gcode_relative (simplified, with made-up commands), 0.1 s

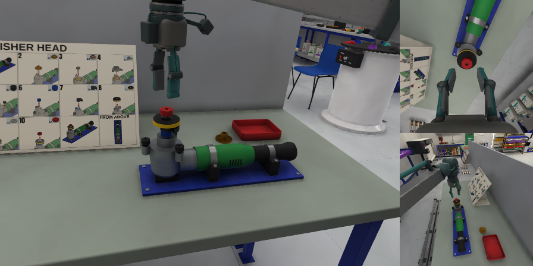R 765 -562 231, 0 0 -100, -39 92 0, 46. Base. Camera 846 -4 403, -25 -86 -44, -97 25 7

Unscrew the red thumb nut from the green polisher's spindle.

G91 G1 X-0.7 Y0.2 Z-3.6 A0.0 B0.0 C-7.5 S38.4
